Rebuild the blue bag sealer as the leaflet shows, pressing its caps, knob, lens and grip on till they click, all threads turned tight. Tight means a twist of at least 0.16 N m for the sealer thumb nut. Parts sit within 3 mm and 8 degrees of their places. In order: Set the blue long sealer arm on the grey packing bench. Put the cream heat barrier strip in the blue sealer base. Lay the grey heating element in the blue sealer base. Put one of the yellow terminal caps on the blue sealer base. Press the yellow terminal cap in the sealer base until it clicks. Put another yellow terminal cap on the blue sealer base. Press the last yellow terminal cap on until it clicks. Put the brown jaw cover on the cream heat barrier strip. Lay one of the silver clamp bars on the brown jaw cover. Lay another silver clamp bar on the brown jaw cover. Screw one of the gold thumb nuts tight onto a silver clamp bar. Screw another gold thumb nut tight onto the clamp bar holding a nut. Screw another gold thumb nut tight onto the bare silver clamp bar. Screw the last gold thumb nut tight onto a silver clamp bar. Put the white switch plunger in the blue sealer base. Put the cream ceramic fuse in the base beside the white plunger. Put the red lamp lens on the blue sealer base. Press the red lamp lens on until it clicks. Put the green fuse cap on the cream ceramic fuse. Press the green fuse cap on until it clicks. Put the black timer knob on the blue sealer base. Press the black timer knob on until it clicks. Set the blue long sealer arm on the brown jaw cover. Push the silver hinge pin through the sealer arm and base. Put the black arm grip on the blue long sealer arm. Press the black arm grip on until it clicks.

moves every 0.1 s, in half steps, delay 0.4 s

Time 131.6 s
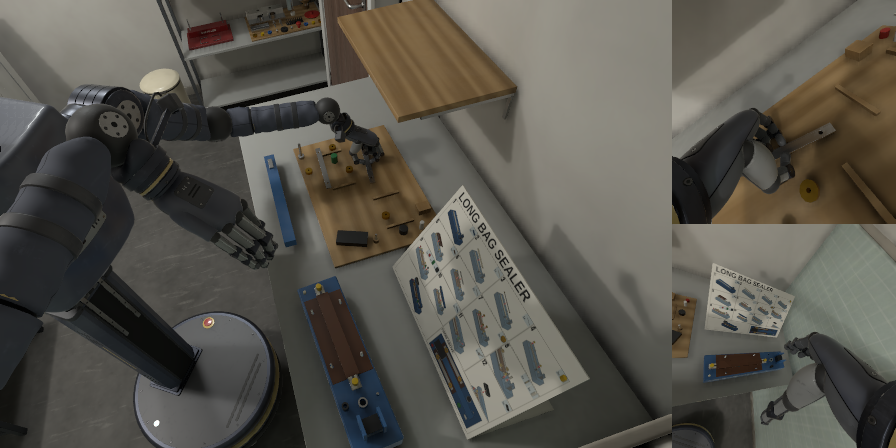C553 R451620337500600500595500470096t515488623i521606624m504606625r487607622l472604602e407580266 L506725477502599485401500483004t517468607i518441609m506455563r490458556l478459551e402670468

L495474427500500502500
L493480409
L491486398
L492488394498498502500
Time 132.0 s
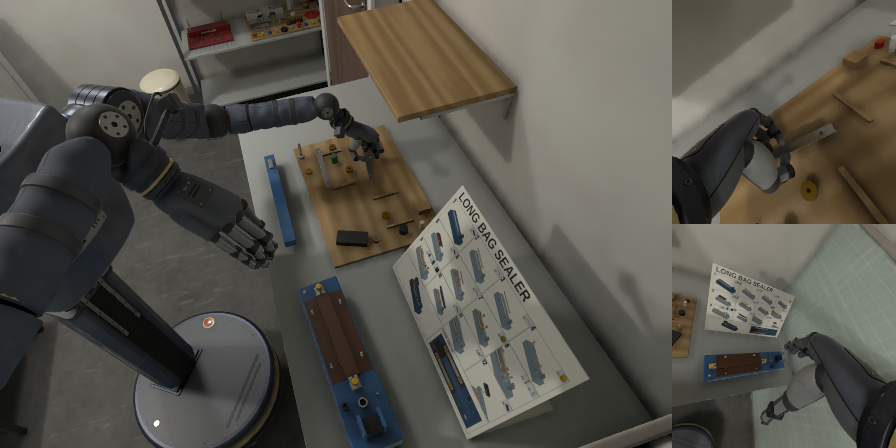C553 R451620337500600500595500470096t515488623i521606624m504606625r487607622l472604602e407580266 L505720474502599484401499483004t517468607i518441609m506455563r490457556l478458551e401670469

L490490394
L490490394498498500500
L490490394
L489488391498498500500
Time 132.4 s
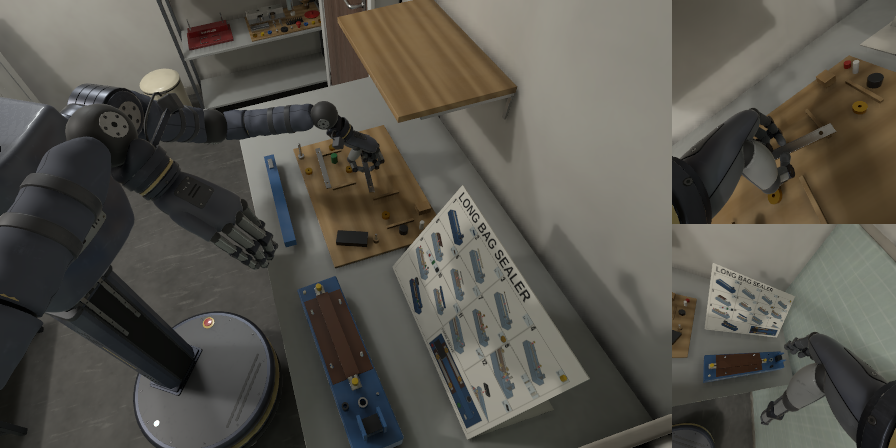C553 R451620337500600500595500470096t515488623i521606624m504606625r487607622l472604602e407580266 L504716457501599485401499483004t517468607i518441609m506455563r490457556l478458550e400673467

L488488393
L488490393498498500500
L488490393498496500500
L488488393
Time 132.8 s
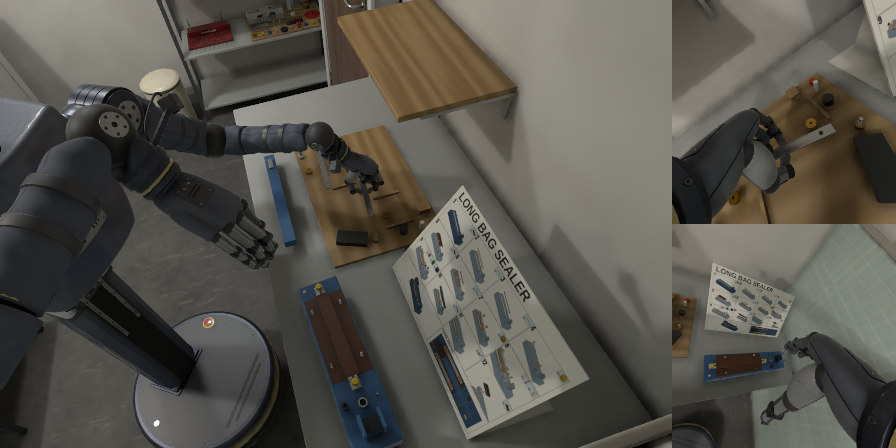C553 R451620337500600500595500470096t515488623i521606624m504606625r487607622l472604602e407580266 L502714432502599483402498481004t517468607i518441609m506455563r490457556l478458550e401681457

L488486393500496500500
L486486393
L486486393498496500500
L486488395498496500500
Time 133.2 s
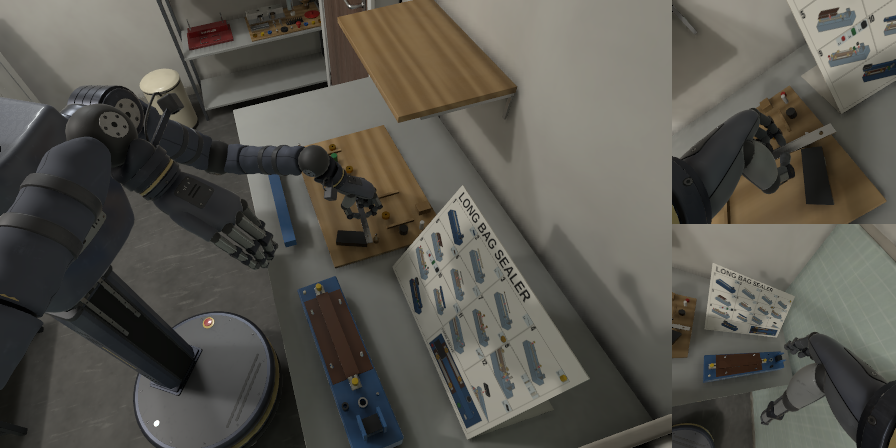C553 R451620337500600500595500470096t515488623i521606624m504606625r487607622l472604602e407580266 L500712411502598482402498479004t517468607i518441609m506455563r490457556l478458550e403685448

L486486395500496500500
L486484395500494500500
L486484393498494500500e528494436
L486486393498496500500e544480458
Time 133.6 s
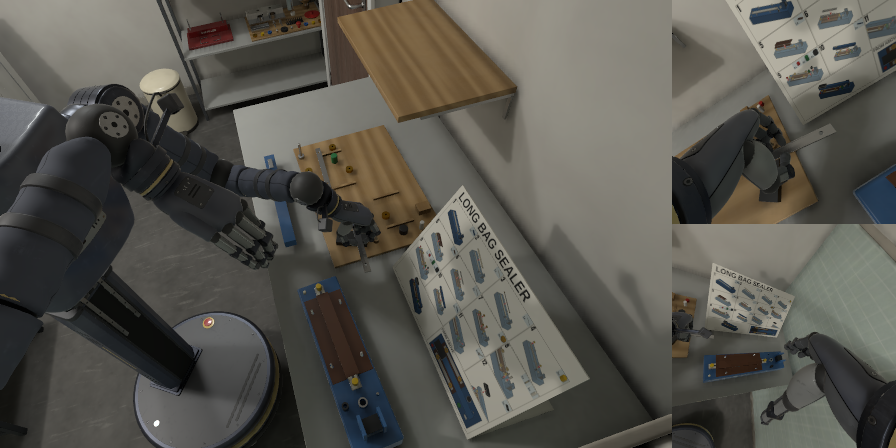C553 R451620337500600500595500470096t515488623i521606624m504606625r487607622l472604602e407580266 L497709389503598482403499477004t517468607i518441609m506455563r490457556l478458550e408689434

L485488397500494500500e556472469
L485490401498494500500e558468467
L487494415498494500500e544474465
L490500432500496498500e523484460
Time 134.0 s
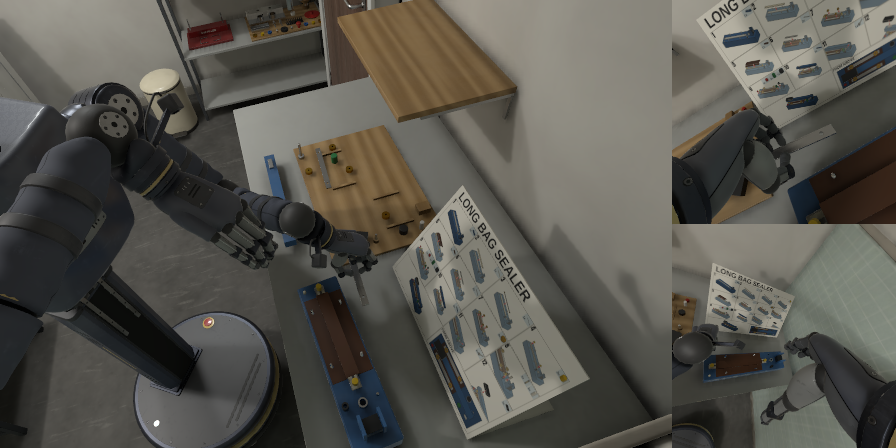C553 R451620337500600500595500470096t515488623i521606624m504606625r487607622l472604602e407580266 L494706363504598481404499472004t517468607i518441609m506455563r490457556l478458550e415689416

L492508453500498498500
L494514470498498498500
L497512487
hold
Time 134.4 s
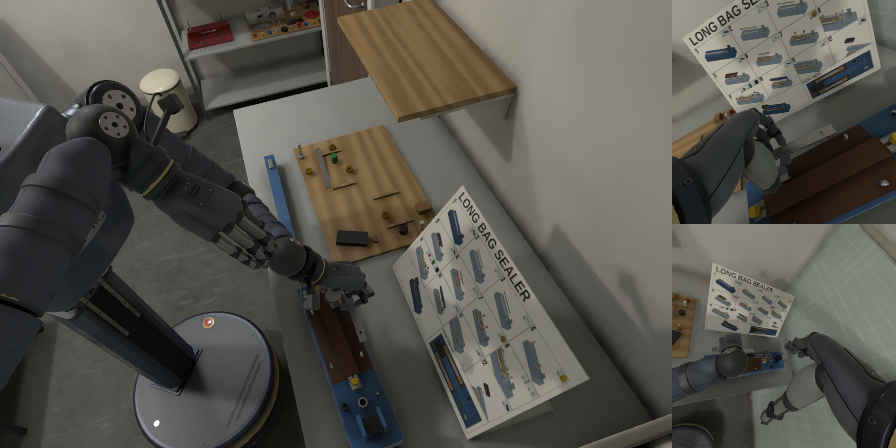C553 R451620337500600500595500470096t515488623i521606624m504606625r487607622l472604602e407580266 L491704343506598482405499468004t517468607i518441609m506455563r490457556l478458550e424683408

hold
hold
hold
L500500500500498500500
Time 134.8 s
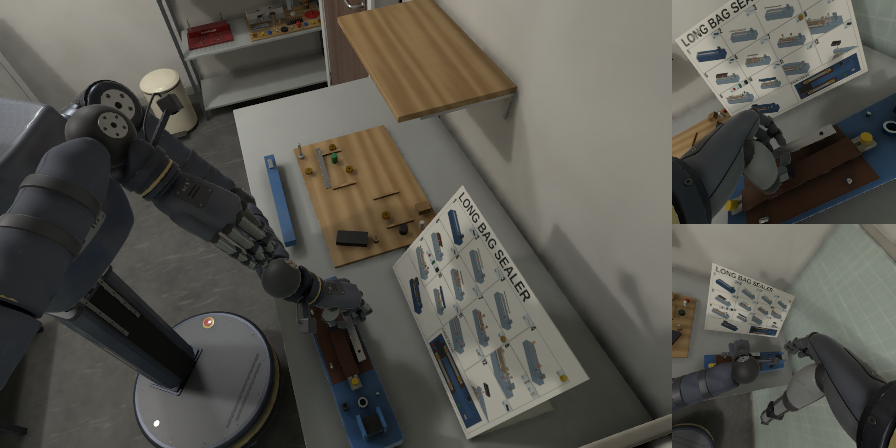C553 R451620337500600500595500470096t515488623i521606624m504606625r487607622l472604602e407580266 L490706338507598481406501467004t517468607i518441609m506455563r490457556l478458550e423684405

L500504500500496500500
L500506502498494502500
L500508502498494502500
L502508500498494502500
hold
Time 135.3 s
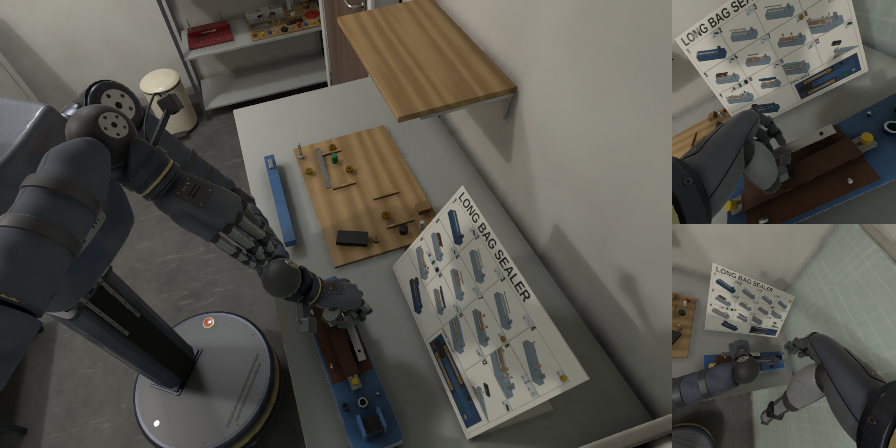C553 R451620337500600500595500470096t515488623i521606624m504606625r487607622l472604602e407580266 L490707338507598481406501466004t517468607i518441609m506455563r490457556l478458550e423684405

L500502500500498500500
hold
hold
hold
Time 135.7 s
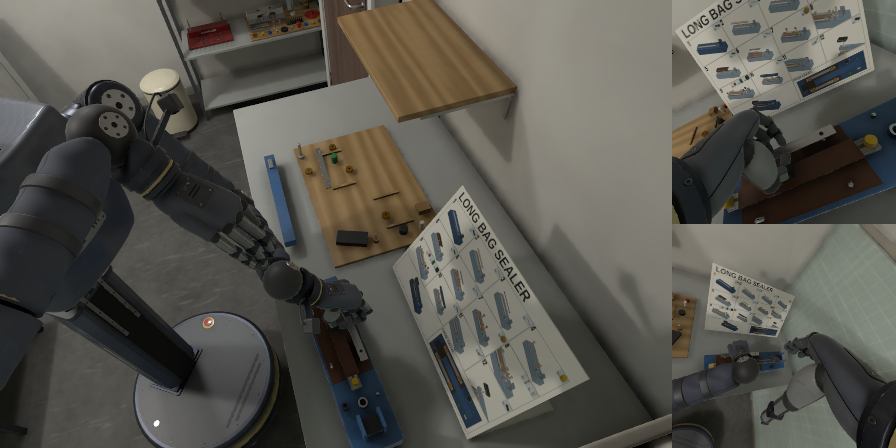C553 R451620337500600500595500470096t515488623i521606624m504606625r487607622l472604602e407580266 L490708338507598480408499462004t517468607i518441609m506455563r490457556l478458550e422684404

hold
L500498500498500500500
L500498500496500501500
L500500500495502503500
L500504500
L500506500
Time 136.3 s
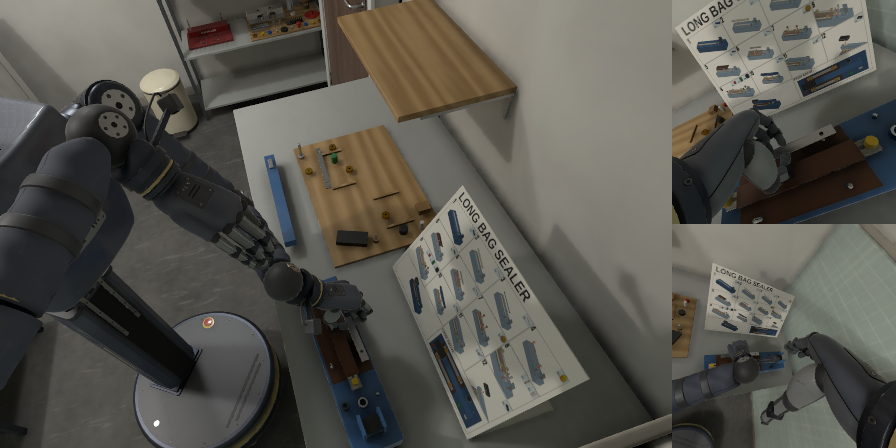C553 R451620337500600500595500470096t515488623i521606624m504606625r487607622l472604602e407580266 L490709338507598480408499461004t517468607i518441609m506455563r490457556l478458550e422684404

L500506500
L500504500
L500502502
hold
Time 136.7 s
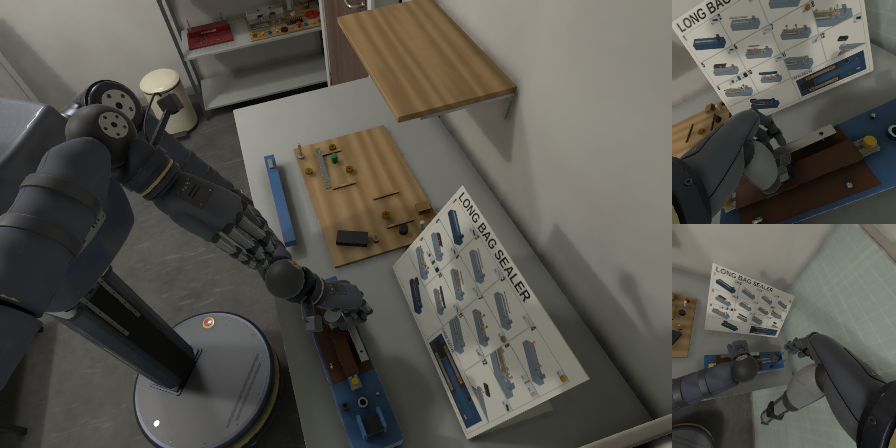C553 R451620337500600500595500470096t515488623i521606624m504606625r487607622l472604602e407580266 L490709338506597478407497462004t517468607i518441609m506455563r490457556l478458550e422685405

L498500502
hold
L498502498
hold
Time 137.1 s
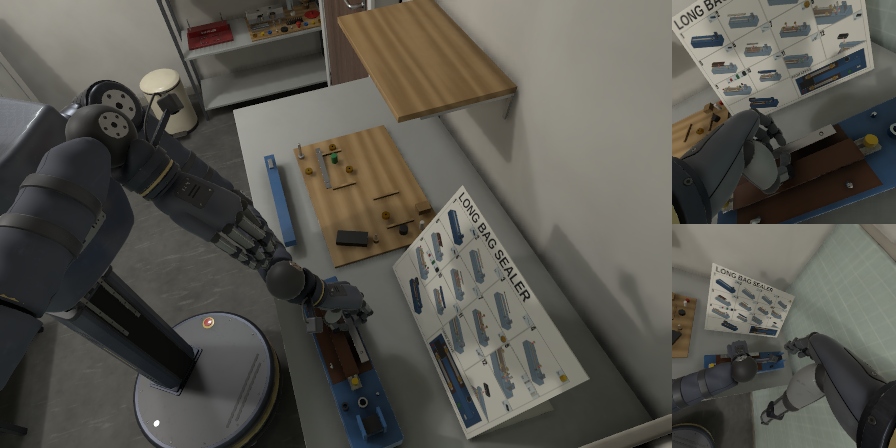C553 R451620337500600500595500470096t515488623i521606624m504606625r487607622l472604602e407580266 L490710338506597478407497462004t517468607i518441609m506455563r490457556l478458550e422685405

L500500498
hold
L500502500
L500504500
